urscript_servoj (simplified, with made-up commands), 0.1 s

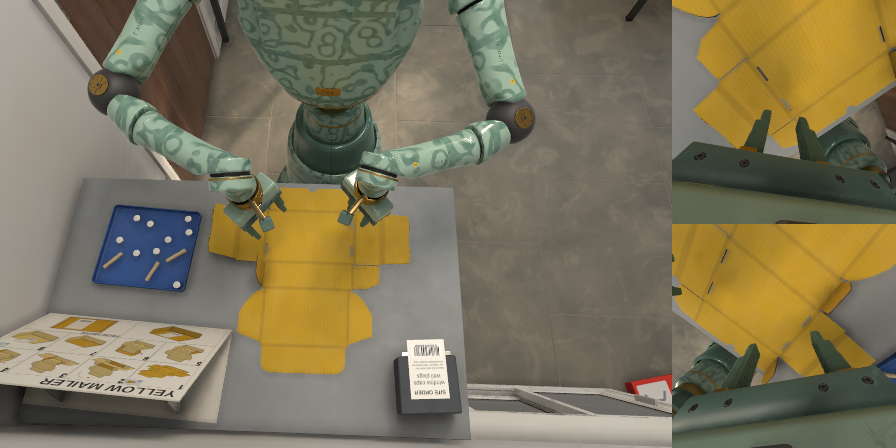R joints 70 35 -78 99 102 -95 40, 463 -112 108, 1 19 -98, 78 -62 -11, 72. L joints 59 30 -72 104 95 -106 53, 425 87 82, 0 -14 -99, -74 -67 10, 36. Torso joints 361. Base. Camera 833 68 1029, -37 -3 -93, -6 100 -1
right: servoj([1.2145, 0.6022, -1.3690, 1.7355, 1.7717, -1.6650, 0.6983])
right: rq_move(88)
left: servoj([1.0300, 0.5216, -1.2549, 1.8096, 1.6650, -1.8450, 0.9326])
left: rq_move(172)
set_torso([0.361])
set_base([0.000, 0.000, 0.0000])

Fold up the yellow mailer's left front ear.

right: servoj([1.1717, 0.5819, -1.3492, 1.7171, 1.7233, -1.6256, 0.5092])
right: rq_move(76)
left: servoj([1.0338, 0.5652, -1.2825, 1.8651, 1.6637, -1.8594, 1.1325])
left: rq_move(186)
set_base([0.000, 0.000, -0.0002])
